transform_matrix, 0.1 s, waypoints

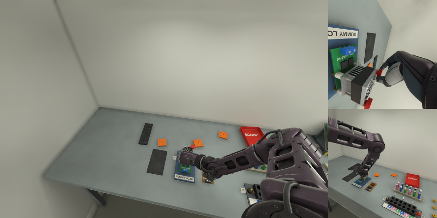R 443 -285 106, 81 -23 -54, 28 96 0, 8, tips 11 24 104, 13 54 104, 5 36 57, -8 34 51, -17 33 47. Base. Camera 127 -38 758, 69 -30 -66, -41 -91 0
matrix: -0.521 0.277 0.808 0.443 0.153 0.961 -0.231 -0.285 -0.840 0.003 -0.542 0.106; gripper: 0.008; thumb: 0.011 0.024 0.104; index: 0.013 0.054 0.104; middle: 0.005 0.036 0.057; ring: -0.008 0.034 0.051; little: -0.017 0.033 0.047
base: 0.000 0.000 0.000

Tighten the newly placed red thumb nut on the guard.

matrix: -0.464 0.501 0.731 0.443 0.273 0.866 -0.420 -0.286 -0.843 0.004 -0.538 0.107; gripper: 0.000; thumb: 0.019 0.067 0.078; index: 0.021 0.014 0.079; middle: 0.005 0.036 0.054; ring: -0.008 0.034 0.050; little: -0.017 0.033 0.045
